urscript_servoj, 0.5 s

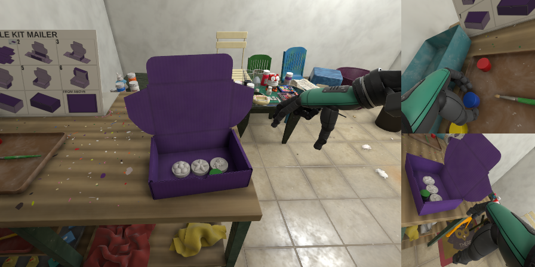R joints 48 57 -13 110 84 -78 -16, 534 -240 928, 8 12 -99, 67 73 14, 88, tips 15 -5 124, 24 98 126, 6 98 125, -10 40 66, -22 39 60. L joints 49 77 -30 76 55 -63 41, 555 631 827, 0 0 -100, -73 -68 0, 44, tips 15 -17 124, 24 -76 125, 7 -77 125, -10 -40 66, -21 -39 60. Torso joints 157. Base. Head -2 26. Camera 198 -3 1206, 77 -3 -64, -3 -100 1
servoj([0.8339, 0.9891, -0.2246, 1.9281, 1.4741, -1.3691, -0.2790]) # right
rq_move(20) # right
set_thumb([0.015, -0.005, 0.124]) # right
set_index([0.024, 0.098, 0.126]) # right
set_middle([0.006, 0.098, 0.125]) # right
set_ring([-0.010, 0.040, 0.066]) # right
set_little([-0.022, 0.039, 0.060]) # right
servoj([0.8507, 1.3453, -0.5277, 1.3334, 0.9619, -1.1004, 0.7160]) # left
rq_move(138) # left
set_thumb([0.015, -0.017, 0.124]) # left
set_index([0.024, -0.076, 0.125]) # left
set_middle([0.007, -0.077, 0.125]) # left
set_ring([-0.010, -0.040, 0.066]) # left
set_little([-0.021, -0.039, 0.060]) # left
set_torso([0.157])
set_base([0.000, 0.000, 0.0000])
set_head([-0.0279, 0.4487])

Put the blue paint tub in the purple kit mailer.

rq_move(21) # right
set_thumb([0.015, -0.005, 0.125]) # right
set_ring([-0.010, 0.040, 0.065]) # right
set_little([-0.021, 0.039, 0.059]) # right
rq_move(179) # left
set_thumb([0.015, -0.025, 0.124]) # left
set_index([0.024, -0.068, 0.125]) # left
set_middle([0.007, -0.068, 0.125]) # left
